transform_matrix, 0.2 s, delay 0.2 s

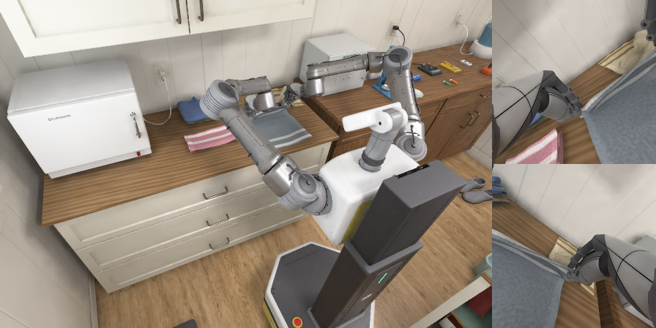R 720 -130 536, 28 0 -96, 96 0 28, 0, tips 18 48 134, 25 64 134, 6 57 137, -11 55 132. L 714 86 527, 27 0 -96, -96 0 -27, 0, tips 18 -46 134, 26 -59 137, 6 -49 134, -11 -51 131. Base. Camera -358 633 1375, 63 -31 -71, -42 -91 3
right matrix: -0.005 0.961 0.276 0.720 1.000 0.004 0.005 -0.130 0.003 0.276 -0.961 0.536; gripper: 0.000; thumb: 0.018 0.048 0.134; index: 0.025 0.064 0.134; middle: 0.006 0.057 0.137; ring: -0.011 0.055 0.132
left matrix: 0.001 -0.963 0.271 0.714 -1.000 -0.002 -0.001 0.086 0.002 -0.271 -0.963 0.527; gripper: 0.000; thumb: 0.018 -0.046 0.134; index: 0.026 -0.059 0.137; middle: 0.006 -0.049 0.134; ring: -0.011 -0.051 0.131
base: 0.000 0.000 0.000

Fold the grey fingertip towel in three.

right matrix: -0.006 0.931 0.364 0.687 1.000 0.008 -0.003 -0.131 -0.006 0.364 -0.931 0.520; thumb: 0.019 0.061 0.129; index: 0.023 0.060 0.133; middle: 0.006 0.049 0.133
left matrix: 0.000 -0.932 0.363 0.684 -1.000 0.001 0.004 0.086 -0.004 -0.363 -0.932 0.515; thumb: 0.019 -0.060 0.129; index: 0.023 -0.048 0.132; middle: 0.006 -0.047 0.133
